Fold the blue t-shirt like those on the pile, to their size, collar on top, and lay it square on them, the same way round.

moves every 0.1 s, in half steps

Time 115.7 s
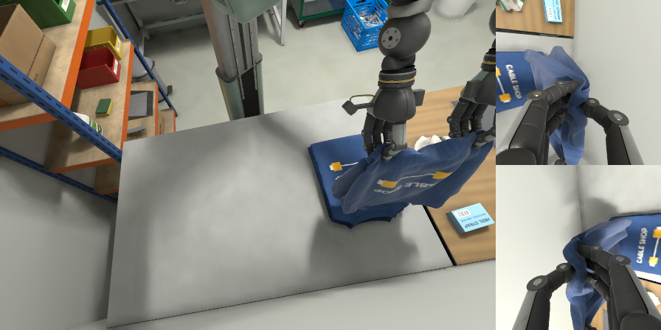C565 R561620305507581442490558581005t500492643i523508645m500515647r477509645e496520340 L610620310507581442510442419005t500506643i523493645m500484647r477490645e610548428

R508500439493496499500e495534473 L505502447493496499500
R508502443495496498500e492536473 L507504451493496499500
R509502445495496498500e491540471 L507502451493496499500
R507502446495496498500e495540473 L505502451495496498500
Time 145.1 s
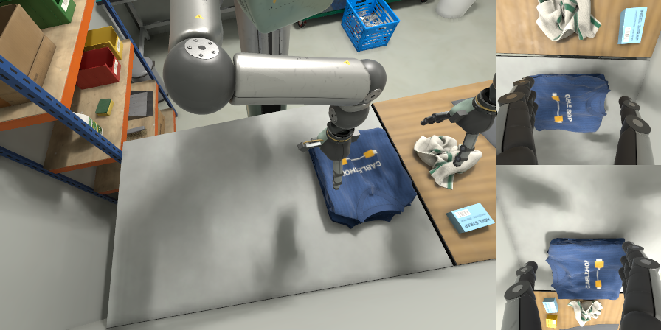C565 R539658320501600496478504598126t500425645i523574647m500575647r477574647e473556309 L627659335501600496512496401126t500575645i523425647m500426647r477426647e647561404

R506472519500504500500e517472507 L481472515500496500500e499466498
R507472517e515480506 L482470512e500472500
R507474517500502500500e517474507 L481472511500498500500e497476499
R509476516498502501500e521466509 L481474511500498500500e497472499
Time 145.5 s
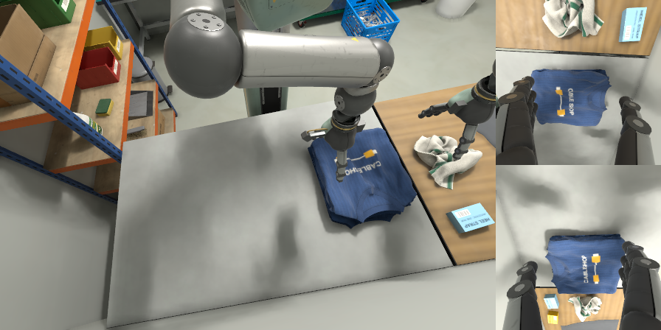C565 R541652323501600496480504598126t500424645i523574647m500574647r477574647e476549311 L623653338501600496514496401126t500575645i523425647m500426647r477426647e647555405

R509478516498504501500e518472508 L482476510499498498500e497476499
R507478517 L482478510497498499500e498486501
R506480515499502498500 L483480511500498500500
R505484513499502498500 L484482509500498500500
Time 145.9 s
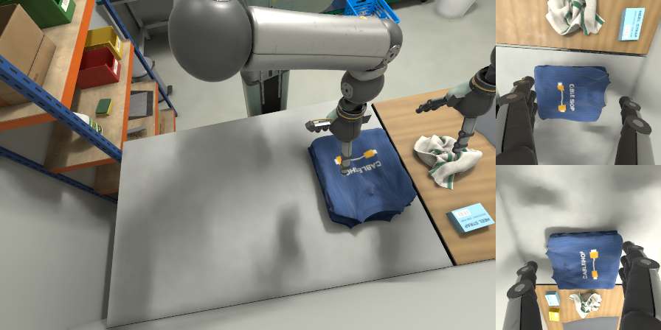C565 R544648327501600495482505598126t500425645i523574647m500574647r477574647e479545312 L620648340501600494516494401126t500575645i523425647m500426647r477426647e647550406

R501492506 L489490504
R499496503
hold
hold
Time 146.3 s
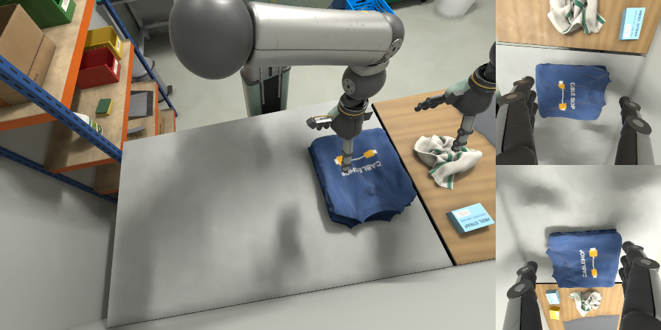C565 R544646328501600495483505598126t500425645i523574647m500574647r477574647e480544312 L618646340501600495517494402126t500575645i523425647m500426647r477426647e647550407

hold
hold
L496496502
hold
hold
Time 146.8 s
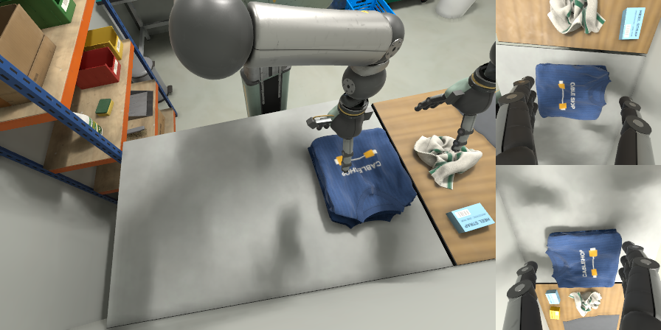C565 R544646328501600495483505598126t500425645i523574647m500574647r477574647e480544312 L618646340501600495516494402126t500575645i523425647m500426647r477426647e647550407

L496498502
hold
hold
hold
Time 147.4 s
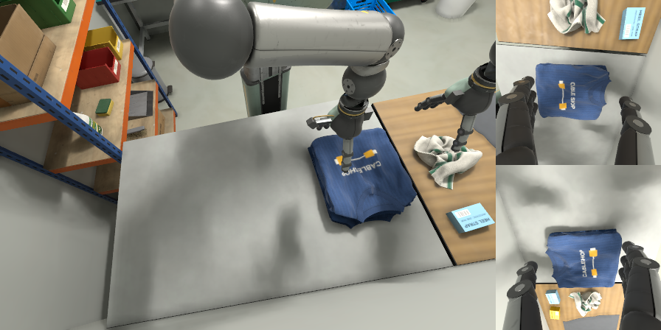C565 R544646328501600495483505598126t500425645i523574647m500574647r477574647e480544312 L618646340501600495516494402126t500575645i523425647m500426647r477426647e647550407

done
